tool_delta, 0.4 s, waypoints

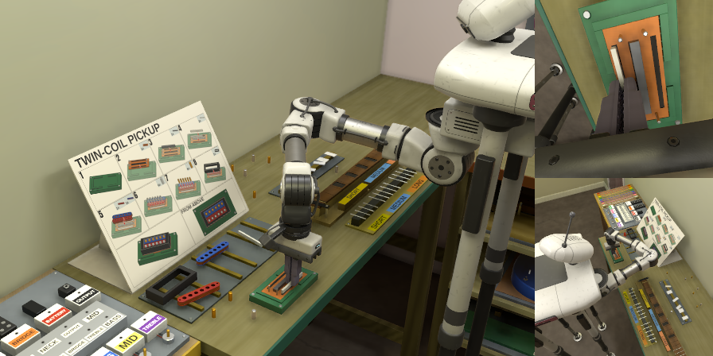R 79 870 1217, 0 100 0, -83 0 55, 3. Base. Camera 910, 1 45 89, 100 -3 0

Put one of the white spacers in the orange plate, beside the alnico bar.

R500501505500500500497 B500500500
